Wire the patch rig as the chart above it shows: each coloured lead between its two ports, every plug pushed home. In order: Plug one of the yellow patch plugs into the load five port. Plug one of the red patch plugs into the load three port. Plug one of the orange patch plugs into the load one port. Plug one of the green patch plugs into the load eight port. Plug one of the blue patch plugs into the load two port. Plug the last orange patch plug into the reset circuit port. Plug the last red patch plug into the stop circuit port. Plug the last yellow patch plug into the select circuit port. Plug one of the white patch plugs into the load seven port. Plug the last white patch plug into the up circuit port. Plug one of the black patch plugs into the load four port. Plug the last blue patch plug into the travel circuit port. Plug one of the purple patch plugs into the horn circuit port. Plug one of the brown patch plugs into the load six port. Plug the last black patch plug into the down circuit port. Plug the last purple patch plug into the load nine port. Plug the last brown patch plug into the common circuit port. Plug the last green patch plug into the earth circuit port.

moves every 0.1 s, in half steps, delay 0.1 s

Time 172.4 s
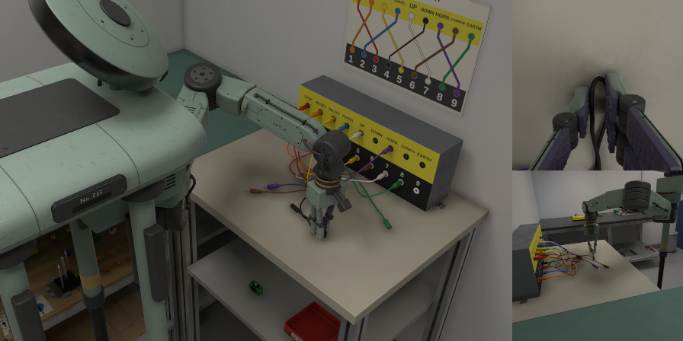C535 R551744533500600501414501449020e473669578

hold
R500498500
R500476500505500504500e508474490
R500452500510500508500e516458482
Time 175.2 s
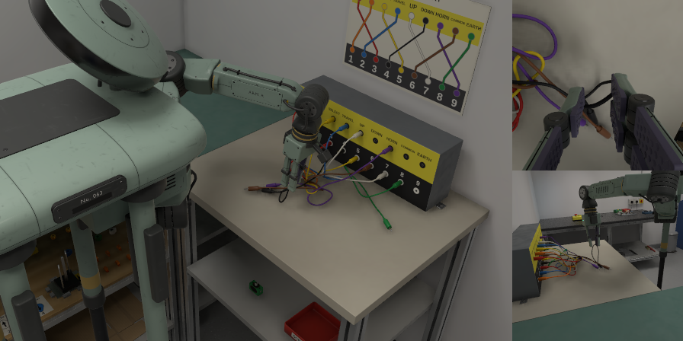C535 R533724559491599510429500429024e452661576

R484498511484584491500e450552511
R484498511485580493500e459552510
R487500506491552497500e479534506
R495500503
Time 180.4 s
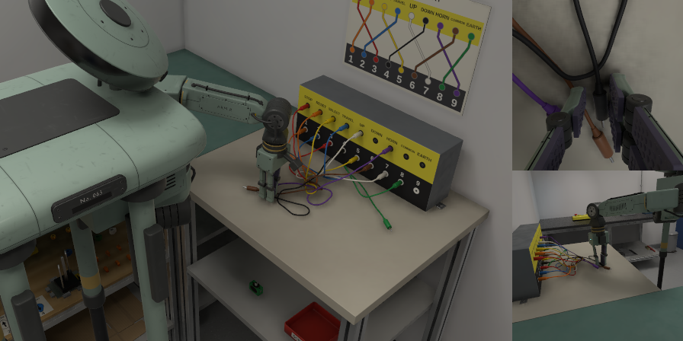C535 R519744571497600502440500420021e431672576

hold
hold
R500500500
hold
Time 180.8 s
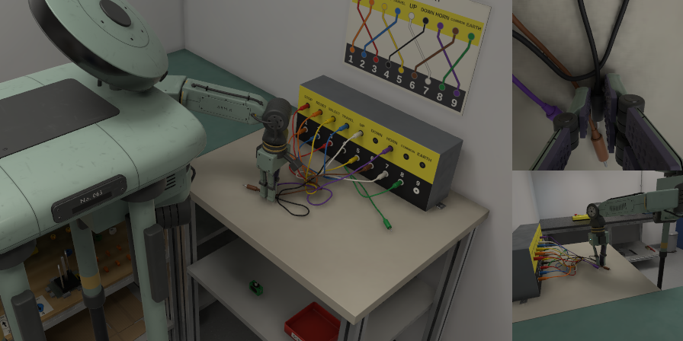C535 R519744571497600502440500420012e431672576

hold
hold
hold
R509476492
R521450488500504500500
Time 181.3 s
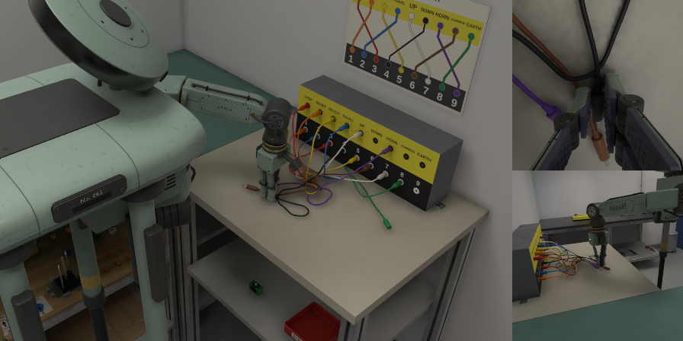C535 R519744571497600502440500420012e431672576

R533420488500526500500
R544406494500550500500e542470501
R561408499499568502500e561472506
R581418504501582503500e581482510
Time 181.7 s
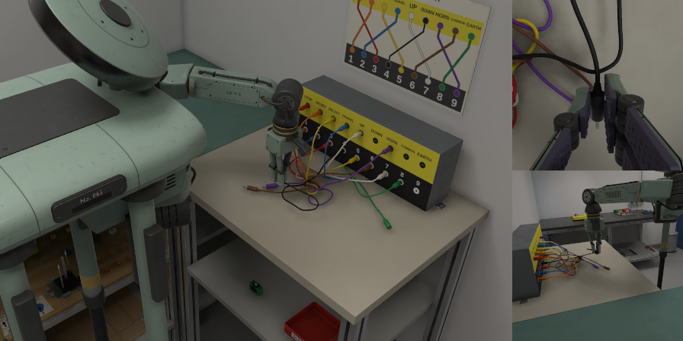C535 R527727569498600503423501436012e436667576

R597434507502590501500e597494511
R604450511502594501500e602506510
R606462516502596501500e603512507
R609470521503594499500e604510498
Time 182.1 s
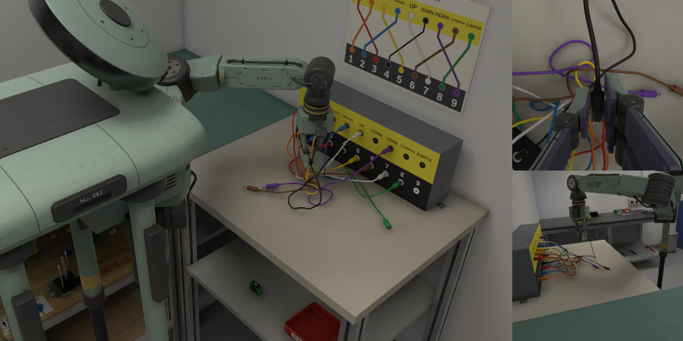C535 R549713571500600504400500505012e461666578

R611474528503592499500e604512492
R608480538503584499500e597512486
R603490553503576499500e597514481
R593502562503562497500e589516479
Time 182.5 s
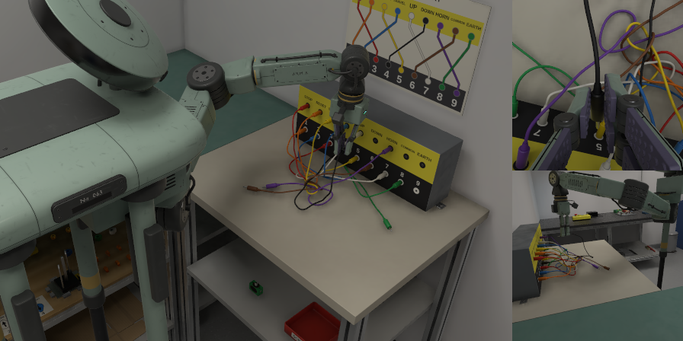C535 R569708577502600504417500556012e477668577

R572514557503536497500e570516481
R550518546e549512485
R525512527503502499500
hold
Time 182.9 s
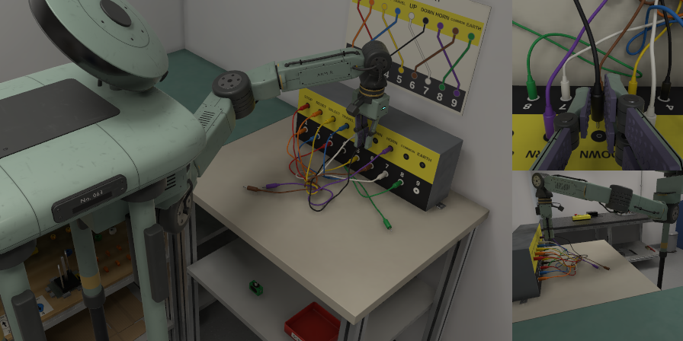C535 R583710587504600503432500573012e493671572

hold
hold
R504504506
R510506509498502499500
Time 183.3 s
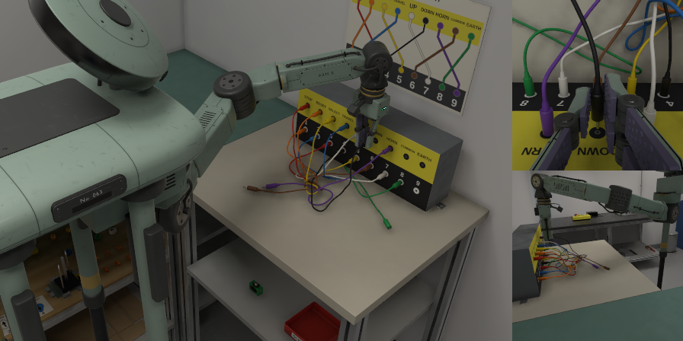C535 R583711587504600504432500574012e494671572

R510508509
R508506509
R506502506
R506500506
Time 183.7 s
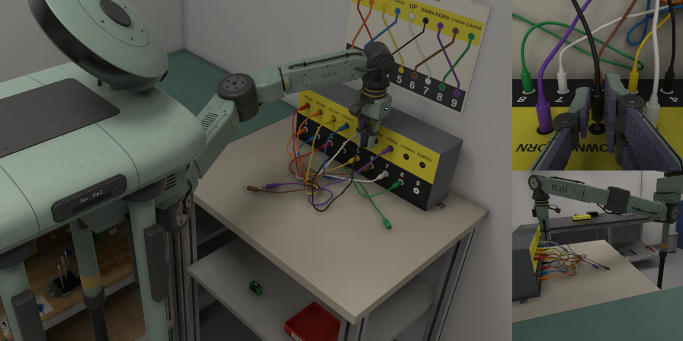C535 R585712589504600503433500574012e496672571

R506500506
R506502506
hold
hold
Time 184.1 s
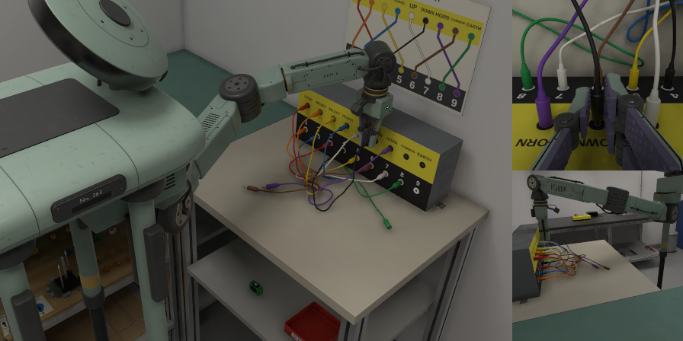C535 R586712590504600503433500574012e497672570

hold
R506502506
R510500509
R513502513
R516502514
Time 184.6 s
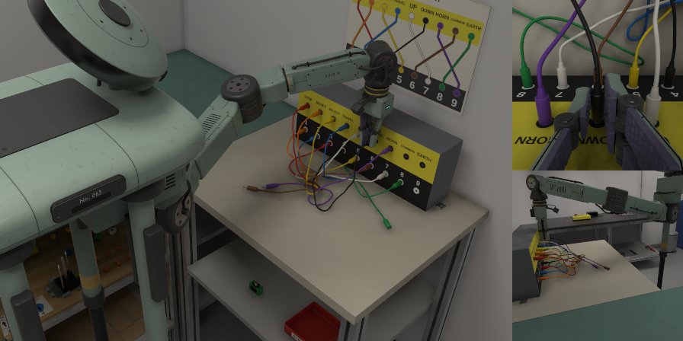C535 R586712591503600502433500574012e499673569

R515502513
hold
R503502503
R500502500
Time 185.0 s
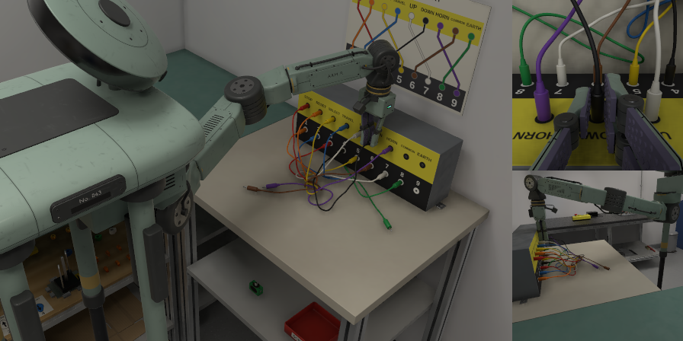C535 R587712591503600502433500574012e501673569

R499500497
hold
hold
hold
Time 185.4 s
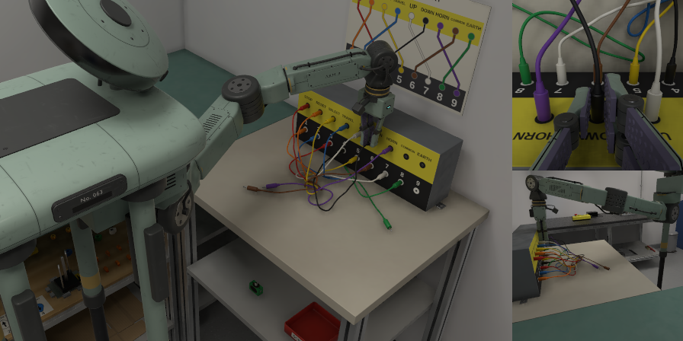C535 R587712591504600504433500574012e499673570

hold
R500500500500500500514
R500500500500500500509
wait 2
R489488494
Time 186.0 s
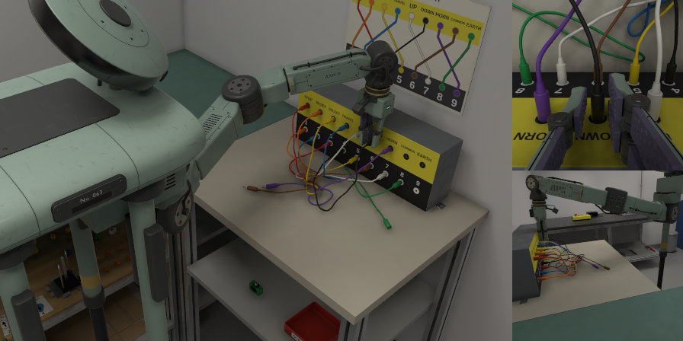C535 R587712591504600504433500574021e499673570

R471468486500502500500
R451462484500522500500e446478518
R431478486500558500500e425490528
R425500490501586498500e417508534
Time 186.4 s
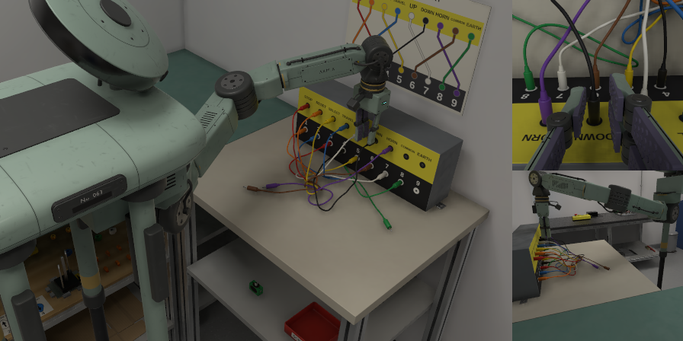C535 R582707589505600504437500578021e493670572

R431514492501596498500e420522531
R441518493499596497500e435528525
R446520493498596499500e445530520
R447520493498598499500e447524514
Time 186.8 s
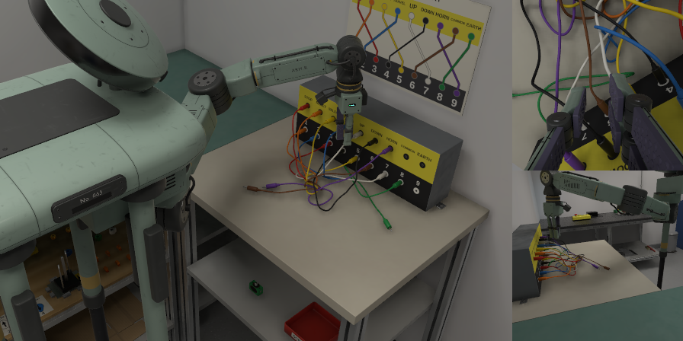C535 R568708587508600501496500600021e477673578

R450518492499596497500e449506508
R452518493499594497500e458506507
R454516493496596499500e458508505
R454518493496598499500e465502503
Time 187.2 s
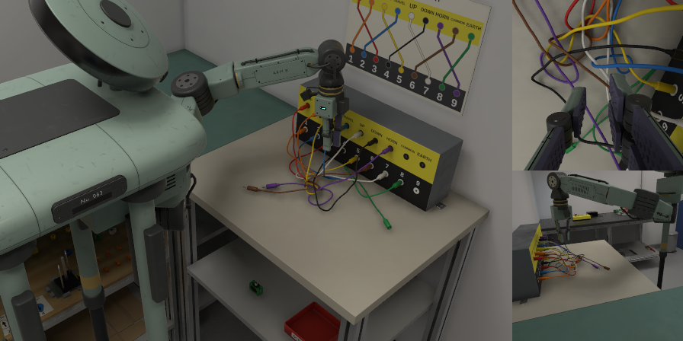C535 R557712586508600495561499579021e466676581

R453518495498598499500e466492499
R453518495498596499500e469490498
R456518494496594501500e473490498
R453518495496596501500e473490498
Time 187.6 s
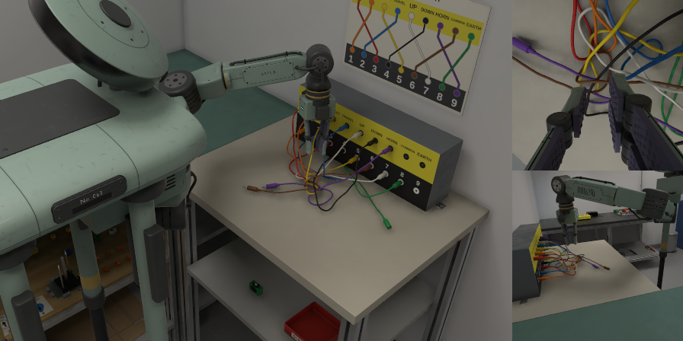C535 R547716584503599489598500521021e458676581

R451518494497598501500e472490497
R449518494497596501500e472486495
R449520494497594501500e472494497
R445522494497596501500e468486494
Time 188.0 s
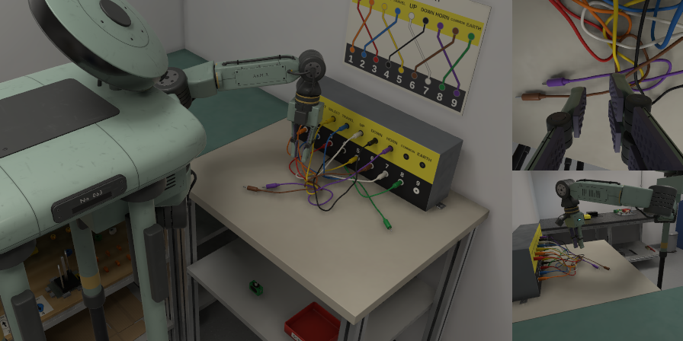C535 R536720583493599488584500446021e450674580

R443524494497594503500e464494494
R443528494499588504500e461510498
R447534495499582502500e460524499
R461526498499558502500e471518499
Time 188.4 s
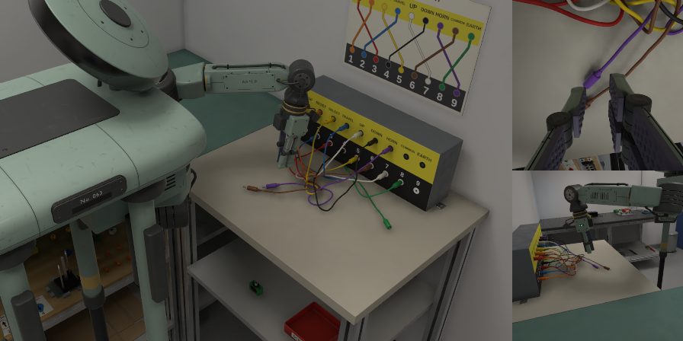C535 R525725582486599494540500408021e444674580

R480514498499528502500
hold
hold
hold
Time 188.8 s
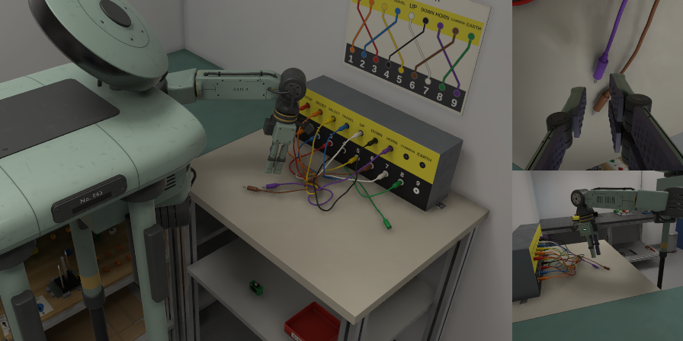C535 R520729582484599498515500401021e440676579

R505524497501506479503
R510546495502510461500
R508552494504510461500
R506548496503506472500e445550488
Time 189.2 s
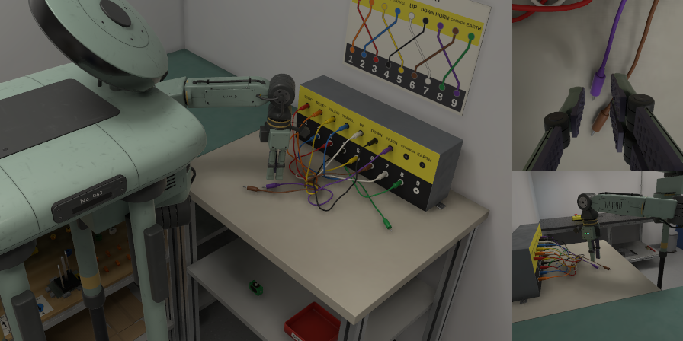C535 R522736581503600500510499400024e430686579

R503538497501504484500
R503526499
R500516500
R500508500500500500476
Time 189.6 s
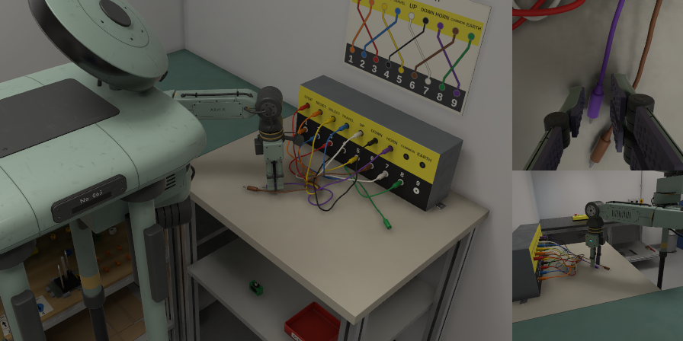C535 R522742580511599500508499400024e426690577

R500504500
hold
hold
hold
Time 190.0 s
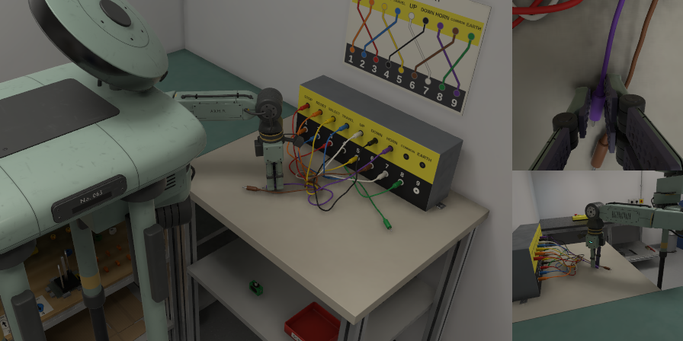C535 R522743581511599500508499400013e426691577

hold
hold
hold
R492482499501496504500
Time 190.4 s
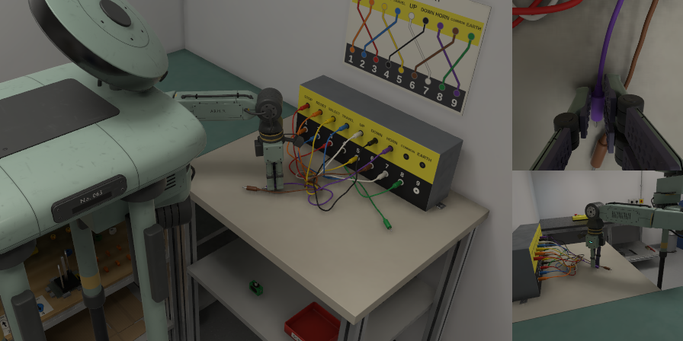C535 R522743580511599500508499400012e426691578

R483468501499492508500
R470466496498488512500
R459476491497484516500
R452486486496482518500e486468491
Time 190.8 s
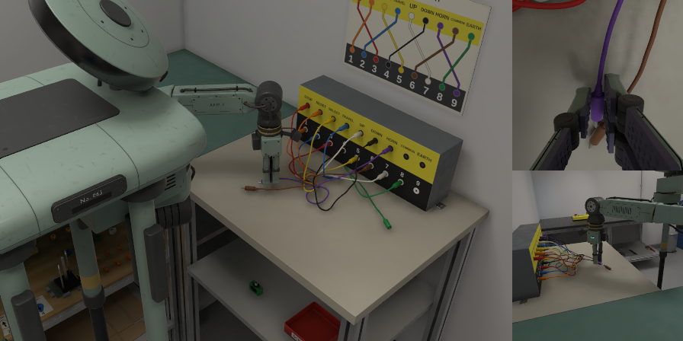C535 R518737580504600500515499401012e425687577

R451494484496484518500
R449498483496484518500
R451498484495484515500
R453500484496486513500
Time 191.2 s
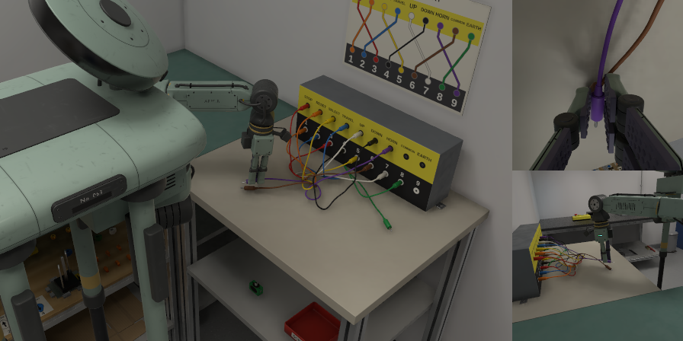C535 R507736577492600498527500404012e422682575

R458500486496490511500e478490489
R477500492e488486492
Re499492497
R500500500
